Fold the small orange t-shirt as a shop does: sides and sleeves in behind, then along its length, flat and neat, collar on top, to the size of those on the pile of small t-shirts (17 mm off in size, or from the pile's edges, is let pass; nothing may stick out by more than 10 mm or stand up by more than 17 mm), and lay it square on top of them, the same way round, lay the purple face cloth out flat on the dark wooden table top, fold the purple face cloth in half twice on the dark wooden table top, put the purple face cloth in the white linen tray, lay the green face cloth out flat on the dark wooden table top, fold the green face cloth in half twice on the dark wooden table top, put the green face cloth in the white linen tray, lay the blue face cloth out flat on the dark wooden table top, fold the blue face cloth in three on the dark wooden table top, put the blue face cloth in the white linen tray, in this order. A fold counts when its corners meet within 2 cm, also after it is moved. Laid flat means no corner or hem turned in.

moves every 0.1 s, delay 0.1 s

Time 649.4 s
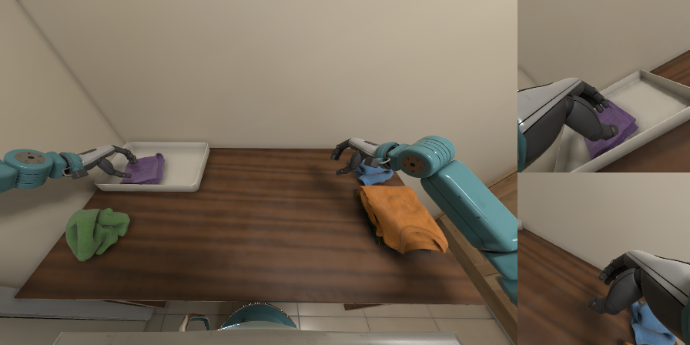C548 R564598346466593516501483599041t515519624i521575625m504575625e615582254 L390607352531593522499524403039t515480624i521426625m504426625e368534256 E500549

Le499509496
Le498511493
hold
Le499510496
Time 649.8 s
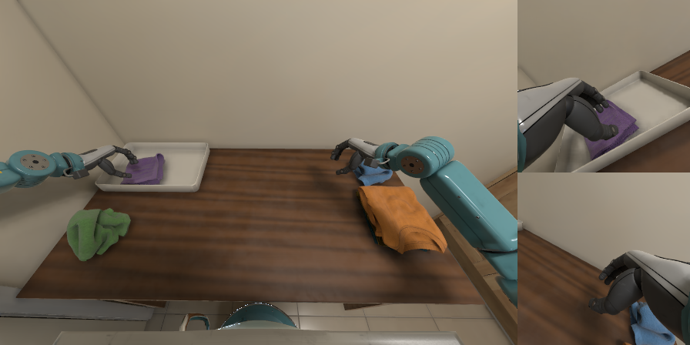C548 R564599346466593516501483599041t515519624i521575625m504575625e615582254 L390608352531593522499523403039t515480624i521426625m504426625e368538254 E500549

Le499511496
hold
hold
hold
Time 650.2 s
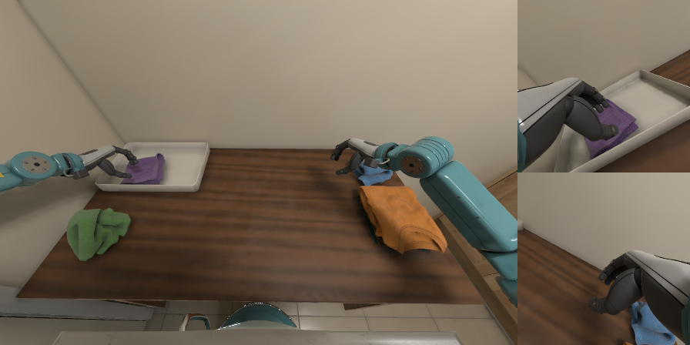C548 R564599346466593516501483599041t515519624i521575625m504575625e615582254 L390608352531593522499523403039t515480624i521426625m504426625e367541253 E500549

L501499501
L503497502502501500500
L508493507506502500500
L515488512510504501500
L522483518514505503500
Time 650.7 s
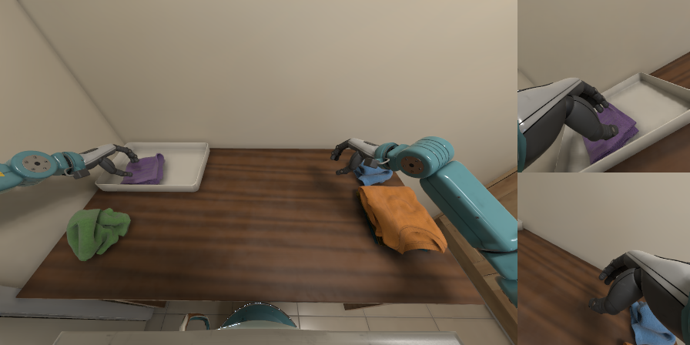C548 R564599346466593516501483599041t515519624i521575625m504575625e615582254 L391606354531592525498527404039t515480624i521426625m504426625e367541253 E500549

L527477522518505503500
L532470525521504504500
L535465525524502505500e504506510
L539459527526500505500e506510513
